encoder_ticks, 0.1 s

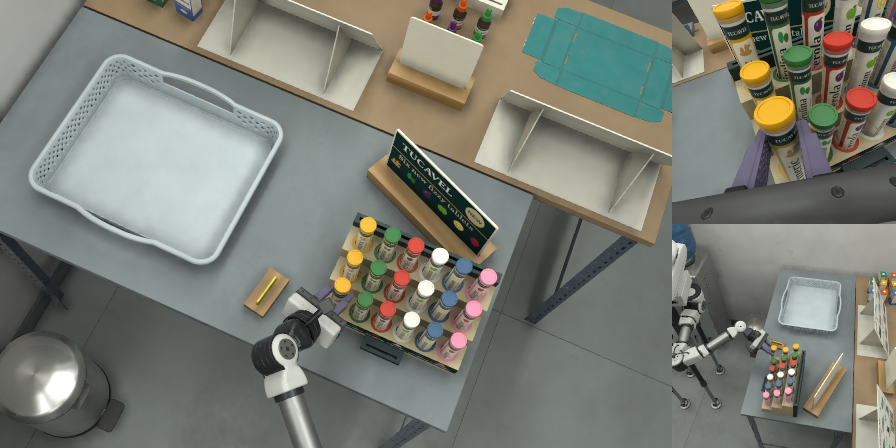R joints 101 84 -83 134 -142 71 64, 689 -288 1034, 75 -41 -51, -46 -89 4, 28. Torso joints 645. Base. Camera 244 -262 2494, 37 1 -93, 19 -98 7
3202,3002,1102,3578,429,2856,2773,28,645,0,0,2048

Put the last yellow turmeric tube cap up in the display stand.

3182,2991,1086,3542,415,2827,2755,0,645,0,0,2048
